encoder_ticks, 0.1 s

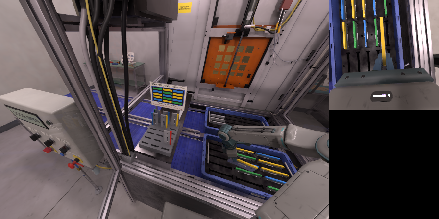R joints 52 48 63 120 -77 75 -32, 484 -134 978, -3 -47 -88, -100 6 0, 9. Torso joints 588. Base. Head 16 35. Camera 8 174 1616, 78 23 -58, 28 -96 0
2642,2599,2767,3411,1170,2896,1684,9,588,0,0,2048,2231,2452

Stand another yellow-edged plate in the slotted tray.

2596,2645,2648,3429,1034,2921,1765,0,587,0,0,2048,2230,2452
